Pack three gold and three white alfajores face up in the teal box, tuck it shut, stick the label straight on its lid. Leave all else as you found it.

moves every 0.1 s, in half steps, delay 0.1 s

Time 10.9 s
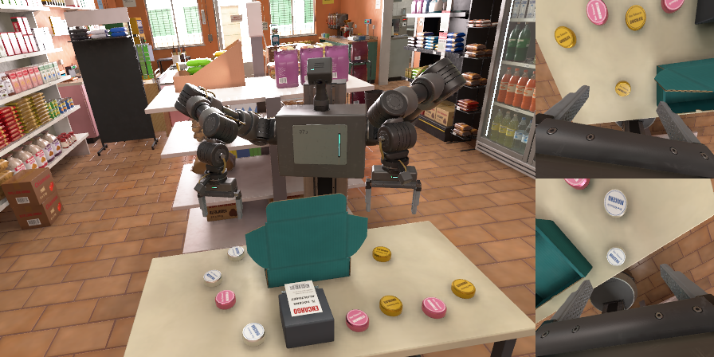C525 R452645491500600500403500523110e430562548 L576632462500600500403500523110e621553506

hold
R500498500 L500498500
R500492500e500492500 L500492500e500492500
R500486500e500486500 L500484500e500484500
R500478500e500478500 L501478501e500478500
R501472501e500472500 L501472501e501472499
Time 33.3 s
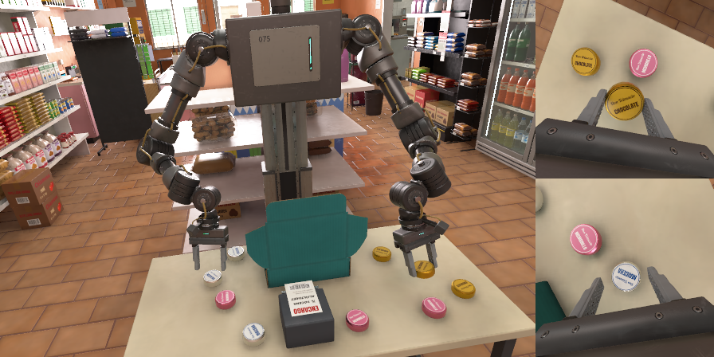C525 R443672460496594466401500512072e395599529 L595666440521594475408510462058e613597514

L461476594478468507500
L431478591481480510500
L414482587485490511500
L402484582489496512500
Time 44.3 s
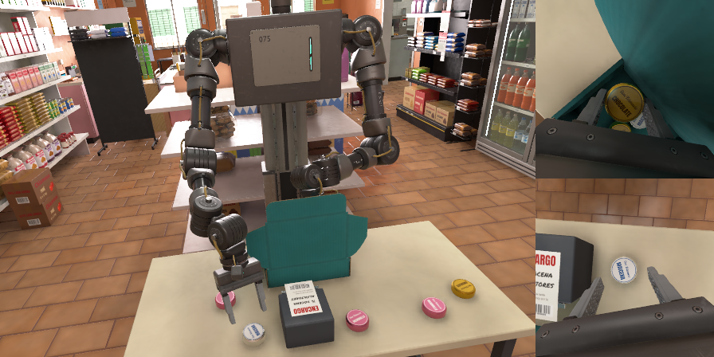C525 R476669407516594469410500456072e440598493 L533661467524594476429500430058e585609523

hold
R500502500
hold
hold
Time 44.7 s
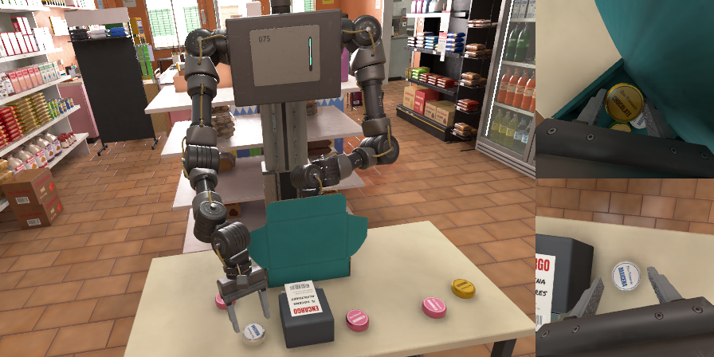C525 R477672406516594470411500454072e443595489 L533661467524594476429500430058e585609523

R501500499
hold
L501500501
hold
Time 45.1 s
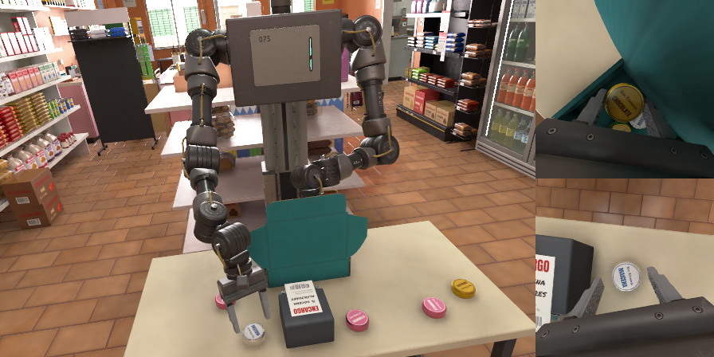C525 R478672406516594470411500454072e443595489 L533661467524594476429500430058e585609523

hold
hold
R500518500500498500497 L500520500500498500500
R500536500 L500542500
R500542500 L500560500
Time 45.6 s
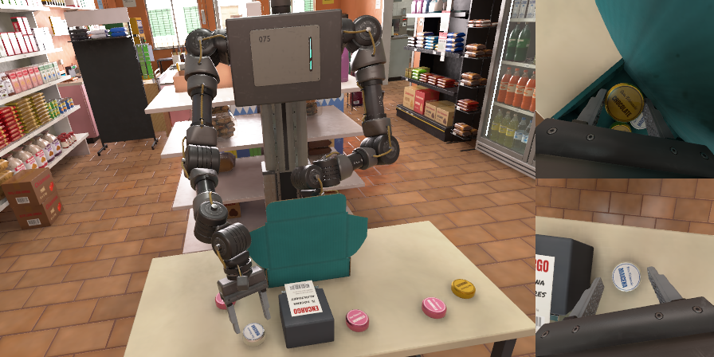C525 R478673406516594470411500454072e443595488 L533662467525594476429500429058e584609523

R501536499499500501497 L500564500
R500526500 L499560501
R499518501500502500497 L499552501
R500508500 L499538501
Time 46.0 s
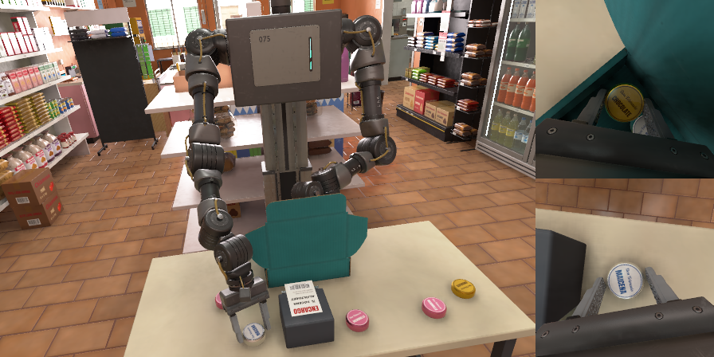C525 R478682406516594470412500453066e447592485 L534676467525594476430501429058e582610524

R500502500500500500497 L500524500
L500512500
R500500500500500500497
hold
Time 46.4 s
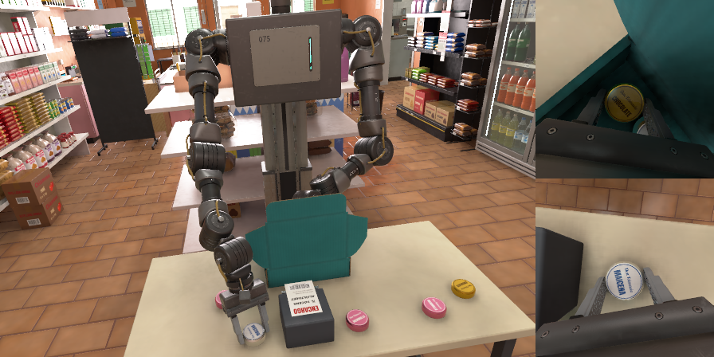C525 R478683405516594469411500454060e448592485 L533682467525594476430500429058e580610525

R501500501500500500497
L500500500500500500514
hold
L500498500
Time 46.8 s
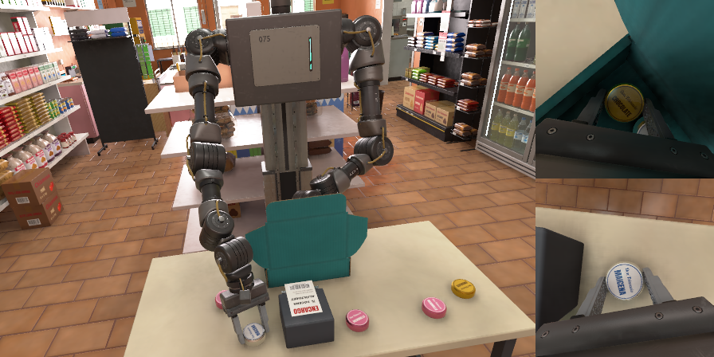C525 R478683406516594469411500454058e448592485 L533682467525594476430500429058e580610525

hold
hold
hold
R499494501 L500494500
R492466503506498500500 L501466501504502501500
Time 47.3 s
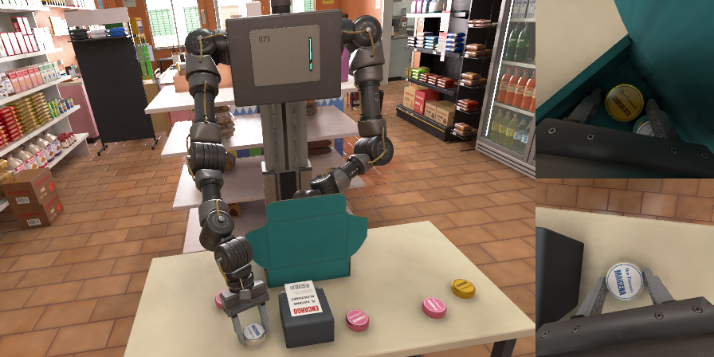C525 R478683406516594469411500454058e448592485 L533682467525594476430500429072e580610525

R476440508 L503434503509504502500
R437438519496504499500 L513410506509510502500
R403454533486512498500 L529402510510516501500
R387464541481518497500 L559418518510524498500e534510546
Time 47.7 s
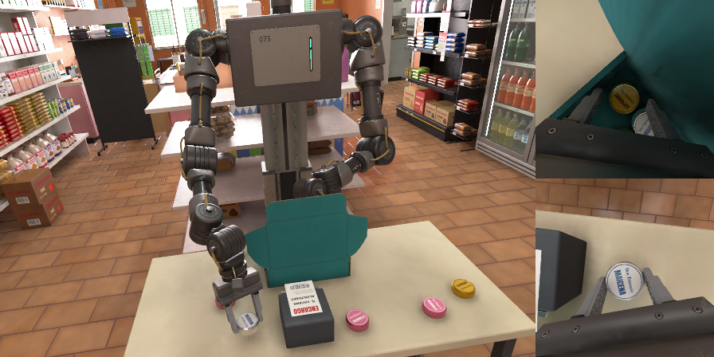C525 R472673408516594470411501454058e438597491 L535669467522595479427502432072e583611527

R389470548480520498500 L589440524508530497500e544510564
R407468567483524501500 L610462521504528496500
R429464587487528502500 L618478515501524496500
R459462603493532505500 L619498508497514494500
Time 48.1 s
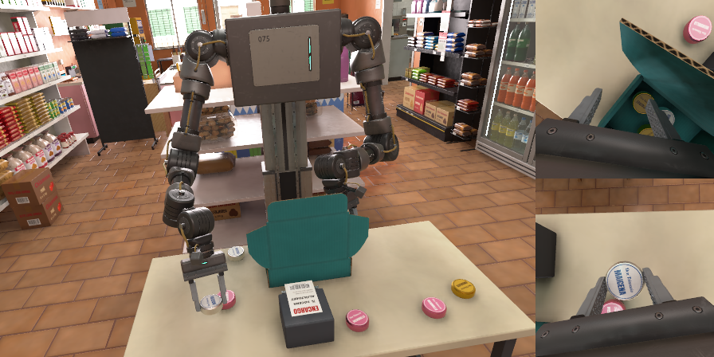C525 R449666419511589456405496468058e420606514 L551655471519596481415506447072e592613539

R480462614500532506500 L622514499495504493500
R506464619506532505500 L617526490493496493500
R522466616507532507500 L612534480491492495500
R543470611509532505500 L610534467493492499500
